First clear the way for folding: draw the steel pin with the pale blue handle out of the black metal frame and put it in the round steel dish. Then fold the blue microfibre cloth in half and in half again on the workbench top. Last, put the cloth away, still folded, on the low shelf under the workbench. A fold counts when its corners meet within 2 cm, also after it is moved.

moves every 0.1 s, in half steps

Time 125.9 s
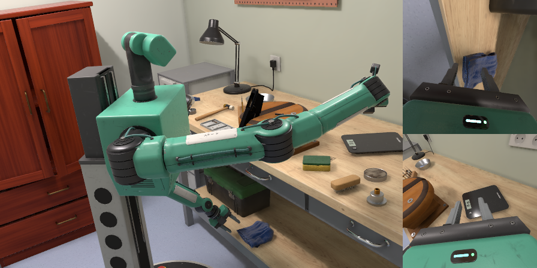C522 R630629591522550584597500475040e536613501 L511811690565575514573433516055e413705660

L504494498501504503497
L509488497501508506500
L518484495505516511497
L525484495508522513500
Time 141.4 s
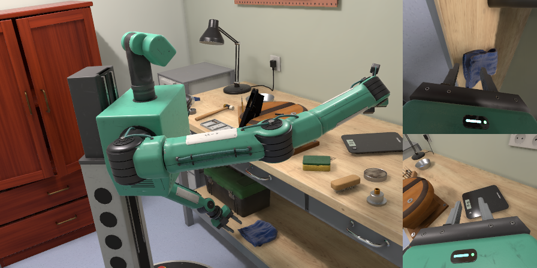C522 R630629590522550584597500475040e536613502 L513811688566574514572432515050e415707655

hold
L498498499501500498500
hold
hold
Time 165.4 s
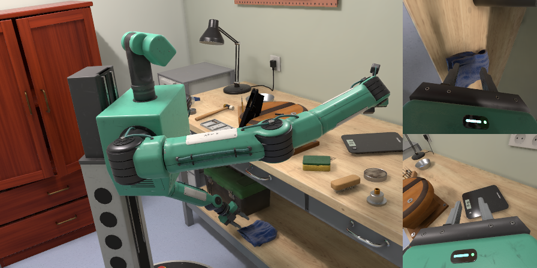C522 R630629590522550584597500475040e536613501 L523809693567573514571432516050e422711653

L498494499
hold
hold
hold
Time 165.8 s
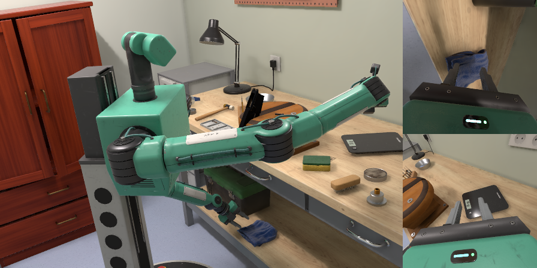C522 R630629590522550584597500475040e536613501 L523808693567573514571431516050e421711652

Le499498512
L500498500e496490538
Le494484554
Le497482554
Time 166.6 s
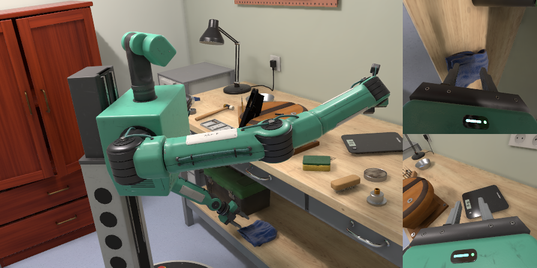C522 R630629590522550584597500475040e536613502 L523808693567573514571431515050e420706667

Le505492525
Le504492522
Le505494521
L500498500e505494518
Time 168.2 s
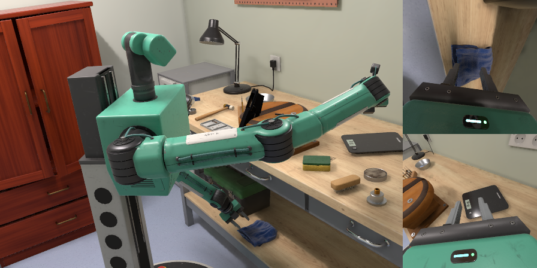C522 R630629590522550584597500475040e536613501 L522805686551584518579446528050e424697686

L498488450492478519500
L500490447491474516500
L503494446494470513500
L507496447497468508500
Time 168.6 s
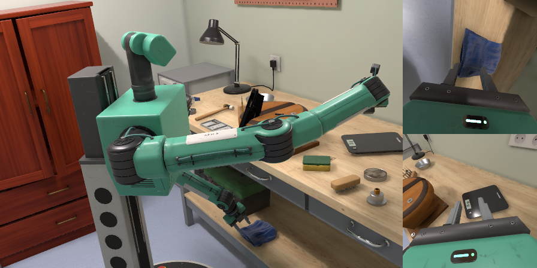C522 R630629590522550584597500475040e536613501 L522803674538590522577456547050e426701681

L511498449501466503500
L513502453502466501500
L513504456503466499500
L512504457505466496500
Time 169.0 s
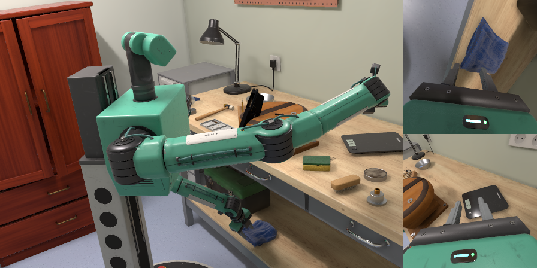C522 R630629590522550584597500475040e536613501 L525804664531590532563456564050e428710664

L514504459506466495500
L516504460506468495500
L516506463508466496500
L517506465508466496500
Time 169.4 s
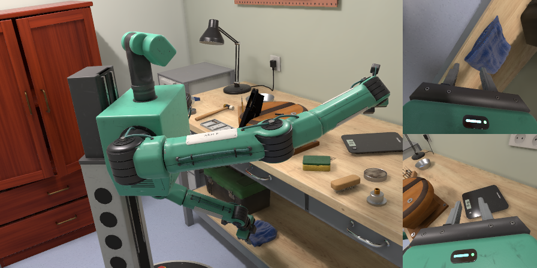C522 R630629590522550584597500475040e536613501 L529806656524587543543450575050e432716646

L518508466508466496500
L519508469508466496500
L519508472509468497500
L518508474508470498500
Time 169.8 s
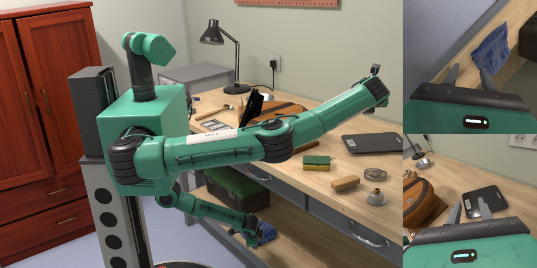C522 R630629590522550584597500475040e536613501 L533808650514583553523445580050e442719631

L518508478507474497500
L514506483506480499500
L509504487504484498500
L507500490503488499500
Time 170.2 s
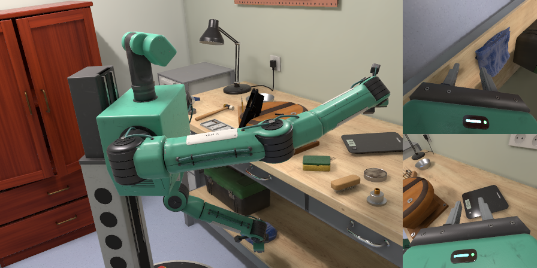C522 R630629590522550584597500475040e536613501 L536810646507581558510442581050e451720624

L503500495
L504498498500498500500
hold
hold
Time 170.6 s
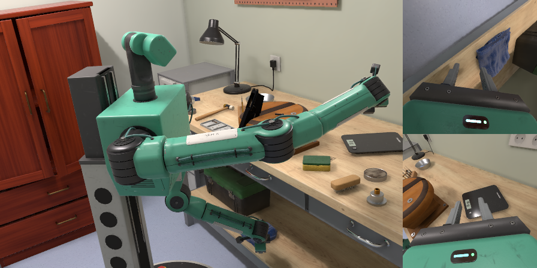C522 R630629590522550584597500475040e536613501 L537809646506581558509441581050e453720623

L498502503501498498500
L496504509503494499496
L493508517503490499500
L494512523504486501500
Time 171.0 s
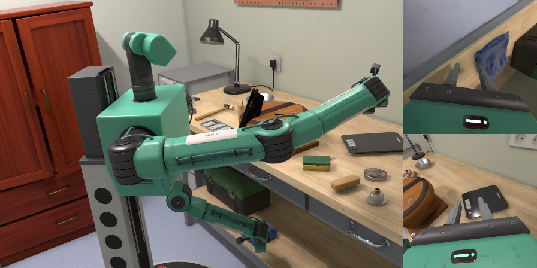C522 R630629590522550584597500475040e536613501 L536811649503580560504440580046e454720623

L492518529504484501496
L491518530506482499500
L491518530506482499496
L493514524506484499500
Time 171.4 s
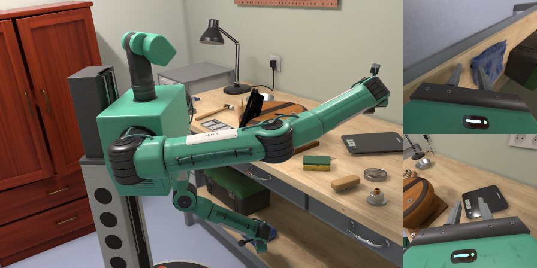C522 R630629590522550584597500475040e536613501 L534816655495577563494437577038e460721624

L494510520503488499500
L496504509502494501500
L498502503
hold
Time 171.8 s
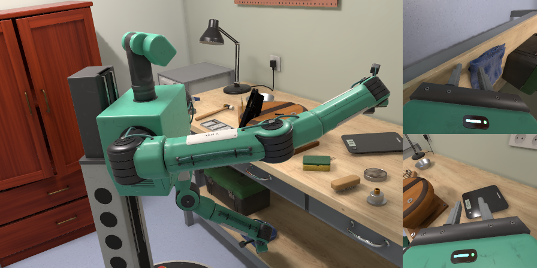C522 R630629590522550584597500475040e536613501 L534817657492576564491436576038e463721625

hold
hold
L498498503
L497500508
L496504512
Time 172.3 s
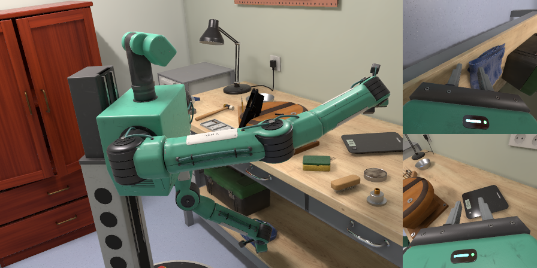C522 R630629590522550584597500475040e536613501 L533817658492577564491436576038e463721625

L497508515
L496508519
L495506521
L496502519
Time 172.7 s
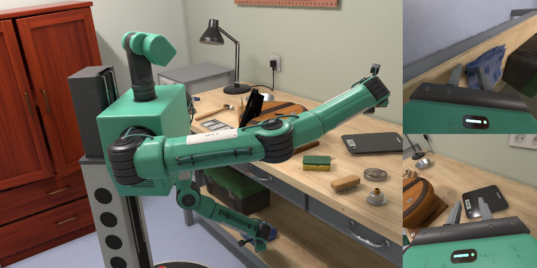C522 R630629590522550584597500475040e536613501 L533819662492577564491436576038e463721627

L496502517
L497502515
L497502515
L497502515
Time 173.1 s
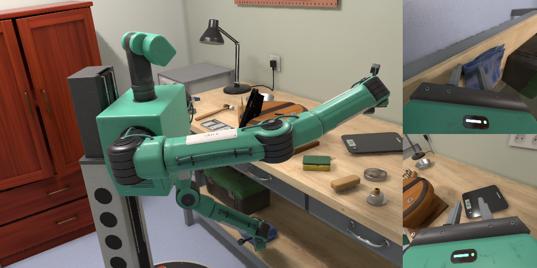C522 R630629590522550584597500475040e536613501 L533819664492577563491436577038e463721629

hold
L499502509503498499497
hold
hold
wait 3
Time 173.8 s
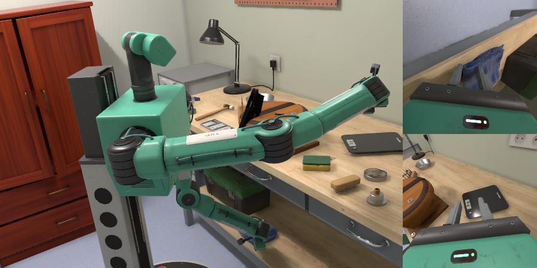C522 R630629590522550584597500475040e536613501 L532819665491577563490436576035e463721629

L501502503501500498497
L502504501
L500506500500500500496
L502506497
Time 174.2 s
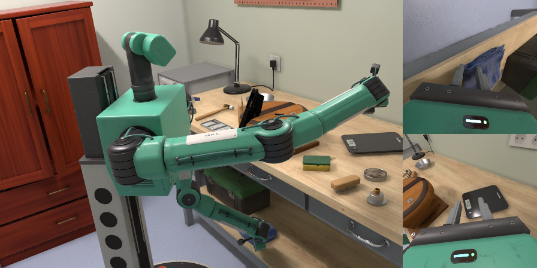C522 R630629590522550584597500475040e536613501 L532820665492577563490436576027e463721629

L502504497501500498496
L503506495
R497498501 L501506496500500500496
L502506494
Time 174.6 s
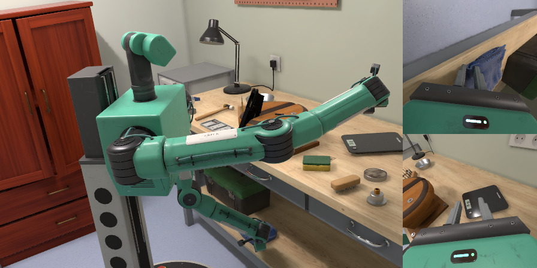C522 R630629590522550584597500475040e536613501 L533821664492576564490436576018e464721629

L501504496500500500496
hold
L501502498498500499496
hold
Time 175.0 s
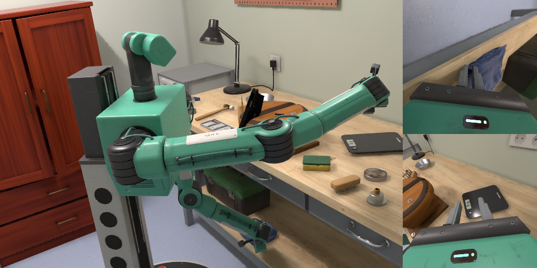C522 R630629590522550584597500475040e536613501 L533821664491576564491436576010e465721629

L500496500500500500497
L500494500
L500488500500500500497
L500482500
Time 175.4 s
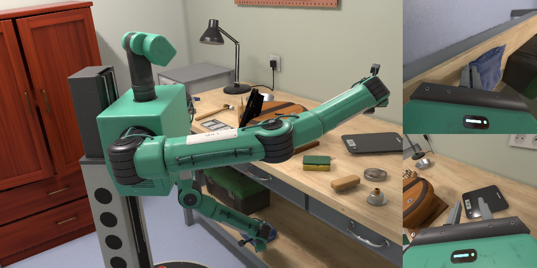C522 R630629591522550584597500475040e536613501 L533820664491576564491436576004e464721629

L502484501
R497498498 L502488501
hold
L498496499501500498506
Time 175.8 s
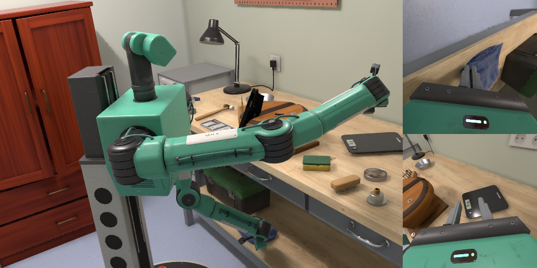C522 R630629590522550584597500475040e536613501 L533818664491577564491436576004e463721629

hold
hold
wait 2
L502496501
L503492502
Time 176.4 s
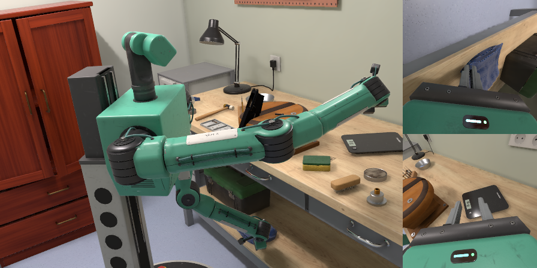C522 R630629590522550584597500475040e536613501 L533818664492576564490436576004e463721629

L505488503
L507486505
L511486505
L514488507
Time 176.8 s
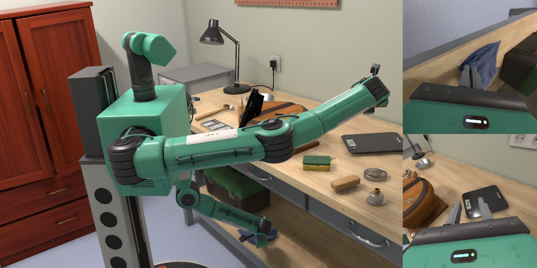C522 R630629590522550584597500475040e536613501 L535816665492577564490436576004e463721629

L517492507
L517496507
L520498506
L520498506
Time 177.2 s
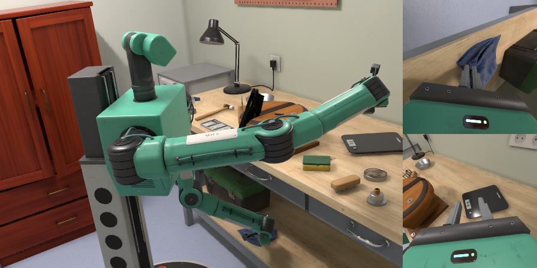C522 R630629590522550584597500475040e536613501 L539815667492576564490435576004e466721630

L517498504
L514498505
L511498502
L506498502
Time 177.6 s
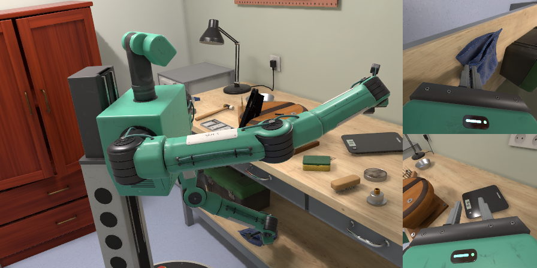C522 R630629590522550584597500475040e536613501 L542815668492576564490436576004e470721630

hold
hold
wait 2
L498502499
L498508499
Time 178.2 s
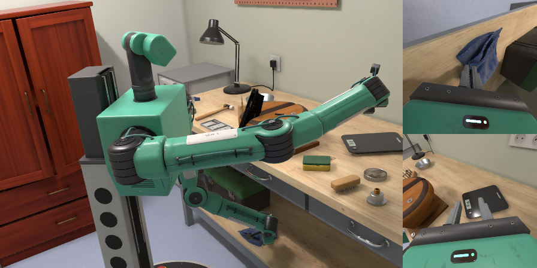C522 R630629590522550584597500475040e536613501 L542815668492576564490436576004e470721630

L500512500
L500512500
L497512501
L496510499500500500510
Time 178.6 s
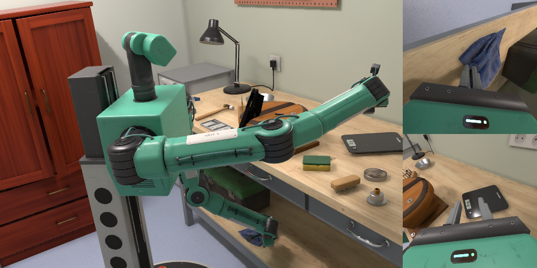C522 R630629590522550584597500475040e536613501 L542818668492576564490435576004e473720631

L498504499500502500505
L498500499
L497500501500500500500
hold
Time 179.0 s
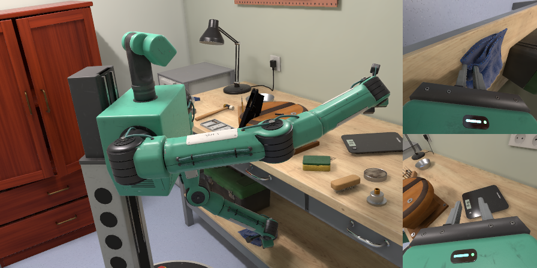C522 R630629590522550584597500475040e536613501 L542819668492576564491436576014e473720631

hold
L500498500500500500510
L499496502
L499494504500500500511
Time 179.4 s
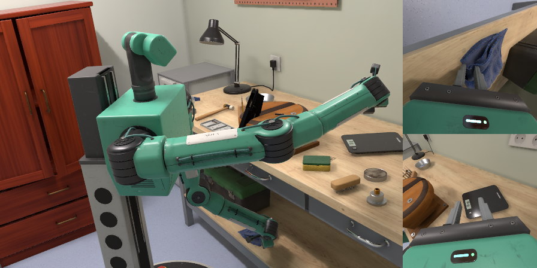C522 R630629590522550584597500475040e536613501 L542819668492576564491436576019e473720631

L498492506
L498492506
hold
L499496502
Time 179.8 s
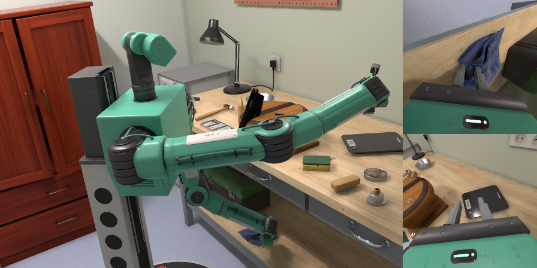C522 R630629590522550584597500475040e536613501 L542818669492576564491436576022e472720632

L500496500
hold
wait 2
L500498500500500500503
L500496500500500500503
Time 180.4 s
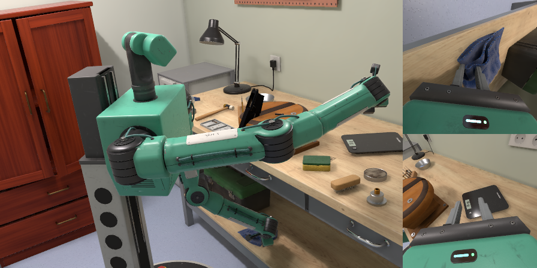C522 R630629590522550584597500475040e536613501 L542818669492577564491436576025e472720632

L499496502500500500505
L497496501
L497494501500500500507
L498494499
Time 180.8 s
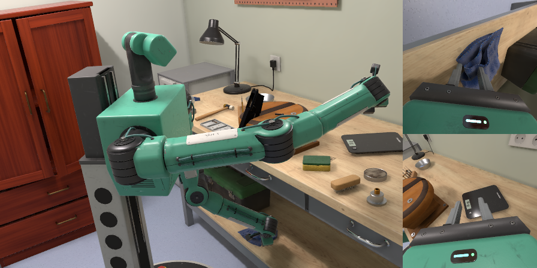C522 R630629590522550584597500475040e536613501 L542818669492577564491436576037e471721632

L501494496501500498505
L500496493
L500496490500500500503
L501498488
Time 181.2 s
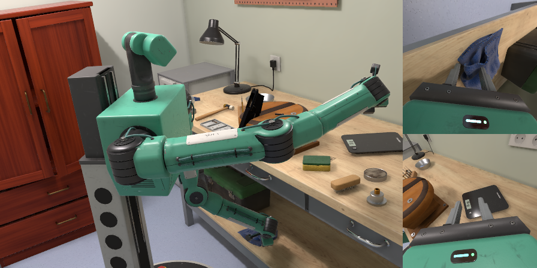C522 R630629590522550584597500475040e536613501 L542817668492576564491436576045e471721631

L501498484
L498496482
L498494479
L494494477
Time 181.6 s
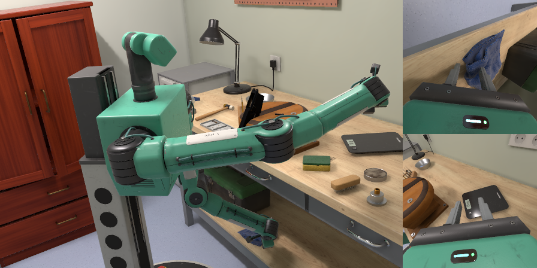C522 R630629590522550584597500475040e536613501 L542817664492576564491436576045e471721629

L493494475500500500503
L493494478
L495494482
L495496487
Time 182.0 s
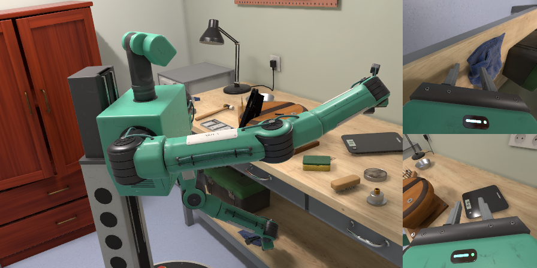C522 R630629590522550584597500475040e536613501 L541816659492577564491436576048e469721626

L496498492
hold
hold
L498494499498504499500
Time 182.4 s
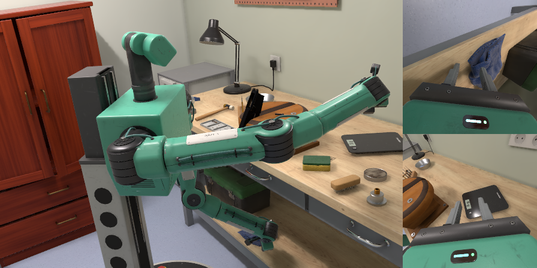C522 R630629590522550584597500475040e536613501 L540816659492577564491436576048e469721626

L495492497498506499500
L492490494497512501500
L492486494496516499500
L487482494494522501500
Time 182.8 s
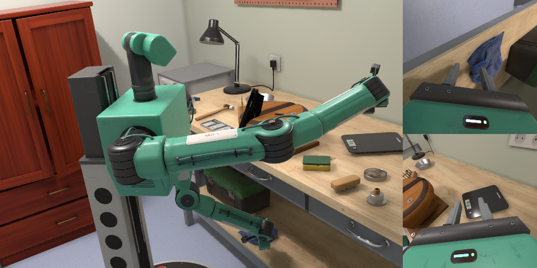C522 R630629590522550584597500475040e536613501 L539814657498578562498438578048e462721627

L486478493493528500500
L481476492493532500500
L480476494492534502500
L480478501492536502500
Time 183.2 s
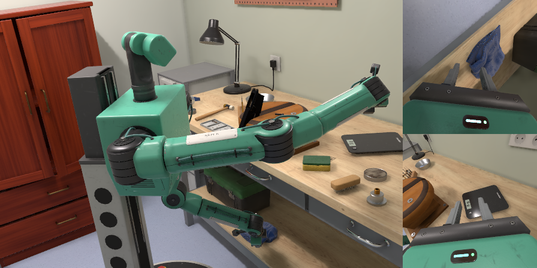C522 R630629590522550584597500475040e536613501 L535809656512582556519443580048e448720630

L480480508492536502500
L480484515492536504500
L481486521492536504500
L481488528492536504500
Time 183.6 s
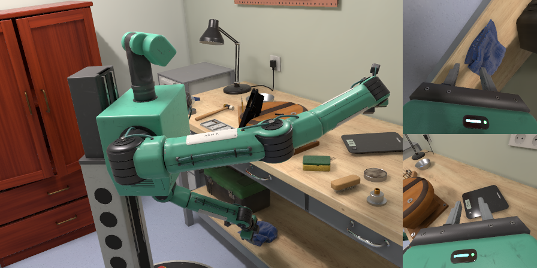C522 R630629590522550584597500475040e536613501 L531806660523586546542449575048e436718641

L480490530492536504500
L480490530492536504500
L480490530492536504500
L481492531492536504500
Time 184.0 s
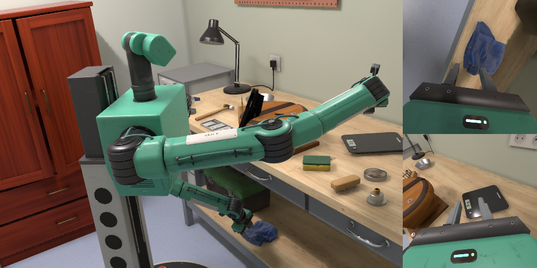C522 R630629591522550584597500475040e536613501 L526804666531589533562455564048e429712658

L482492534495536504500
L482494536497536501500
L484498537498536499500
L488500543501536496500
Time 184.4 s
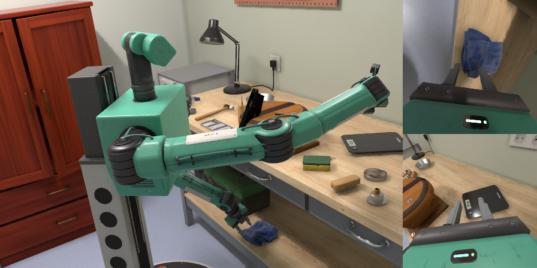C522 R630629591522550584597500475040e536613501 L523804674538590522578456545048e426704676

L491502545503534492500
L494506544504534488500
L496508541505532486500
L498508535505530486500
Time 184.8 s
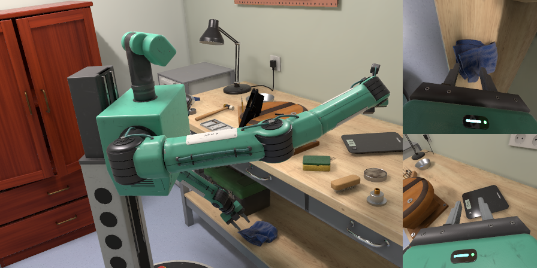C522 R630629591522550584597500475040e536613501 L522806683550585514582448524048e426697688

L500510529505526486500
L500510524503522485500
L500508517504516488500
L500504510503510492500
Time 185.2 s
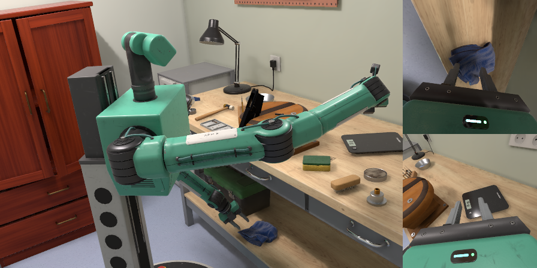C522 R630629591522550584597500475040e536613501 L522808688560580508579440510048e426696689

L501502506502506494500
hold
hold
L500498500500500500500
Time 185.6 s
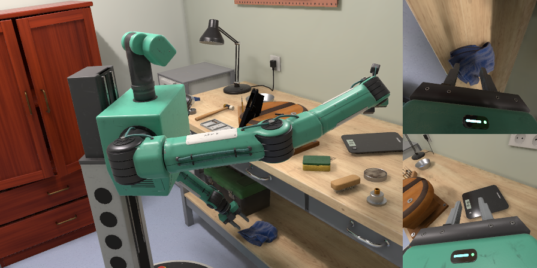C522 R630629590522550584597500475040e536613501 L522808689561579507578438509048e425696688

hold
hold
L494498498
L488500499499502497500
